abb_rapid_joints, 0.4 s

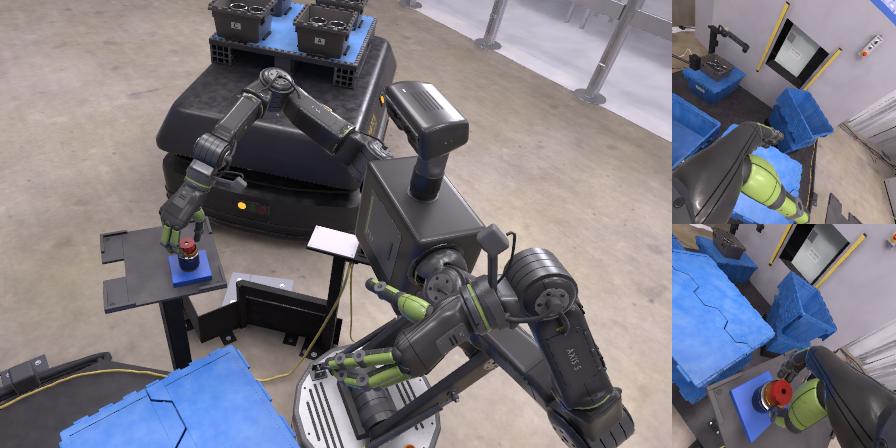R joints 120 46 -113 104 -85 50 -156, 516 -138 1021, 1 0 -100, 82 57 1, 39, tips 15 19 124, 24 73 126, 6 74 125, -10 40 66, -21 39 59. L joints 36 102 27 105 109 -87 103, 337 380 1340, 57 -70 -43, -65 -70 28, 96, tips 15 12 123, 21 -106 124, 4 -106 125, -13 -107 122, -28 -104 102. Torso joints 367. Base. Camera 528 706 1840, -30 -68 -67, -94 32 10
T_ROB_R: MoveAbsJ [119.8,46.1,-112.5,104.2,-85.1,49.9,-156.0], vmax, fine, tool0;
T_ROB_R: g_MoveTo 39.5;
T_ROB_R: Set_thumb [15.2,19.1,124.0];
T_ROB_R: Set_index [23.7,73.4,125.6];
T_ROB_R: Set_middle [6.5,73.8,125.5];
T_ROB_R: Set_ring [-9.5,40.5,66.2];
T_ROB_R: Set_little [-21.3,38.9,59.2];
T_ROB_L: MoveAbsJ [36.2,102.4,26.6,105.2,109.3,-87.5,103.3], vmax, fine, tool0;
T_ROB_L: g_MoveTo 96.0;
T_ROB_L: Set_thumb [15.0,12.0,123.1];
T_ROB_L: Set_index [21.1,-105.6,124.2];
T_ROB_L: Set_middle [4.0,-106.2,125.3];
T_ROB_L: Set_ring [-12.6,-106.9,121.5];
T_ROB_L: Set_little [-28.2,-104.4,102.2];
Set_torso [366.6];
Set_base [0.0,0.0,0.0];

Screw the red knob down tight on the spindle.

T_ROB_R: MoveAbsJ [121.6,44.5,-114.3,105.8,-90.9,51.7,-142.5], vmax, fine, tool0;
T_ROB_R: g_MoveTo 15.4;
T_ROB_R: Set_thumb [15.3,27.8,124.3];
T_ROB_R: Set_index [23.7,65.9,125.6];
T_ROB_R: Set_middle [6.5,66.2,125.5];
T_ROB_R: Set_ring [-9.6,40.5,66.4];
T_ROB_R: Set_little [-21.2,39.2,58.7];
Set_base [0.1,-0.1,0.0];
